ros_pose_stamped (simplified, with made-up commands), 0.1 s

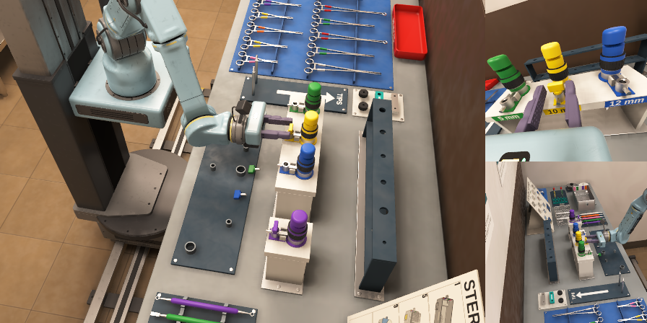R 563 -309 144, 100 1 7, 1 -100 0, 32. Base. Camera 607 -1026 917, -12 62 -77, 98 19 0
pose: {position: {x: 0.5629, y: -0.3094, z: 0.1441}, orientation: {x: -0.682, y: -0.003, z: -0.731, w: 0.001}}
gripper: {position: 0.0318}
base: {forward: 0.0000, left: 0.0000, turn_left: 0.000}

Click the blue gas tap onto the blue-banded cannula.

pose: {position: {x: 0.5588, y: -0.3092, z: 0.1432}, orientation: {x: -0.686, y: -0.013, z: -0.727, w: -0.009}}
base: {forward: 0.0000, left: -0.0002, turn_left: 0.000}
